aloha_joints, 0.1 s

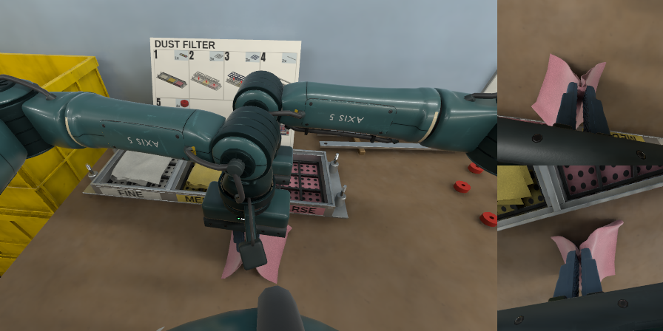R joints 90 12 -90 96 -90 90 87, 406 23 100, 0 0 -100, -4 -100 0, 5. L joints 88 22 -88 122 -90 92 -83, 312 31 101, 0 1 -100, 6 100 1, 9. Torso joints 272. Base. Head 6 43. Camera 112 8 465, 73 7 -68, 10 -100 0
[1.542, 0.390, -1.538, 2.136, -1.579, 1.610, -1.454, 0.09, 1.574, 0.209, -1.570, 1.680, -1.563, 1.571, 1.515, 0.05, 0.272, 0.000, 0.000, 0.000, 0.099, 0.751]

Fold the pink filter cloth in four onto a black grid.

[1.572, 0.388, -1.503, 2.132, -1.530, 1.635, -1.455, 0.05, 1.602, 0.207, -1.545, 1.677, -1.532, 1.600, 1.515, 0.07, 0.272, 0.000, 0.000, 0.000, 0.098, 0.751]
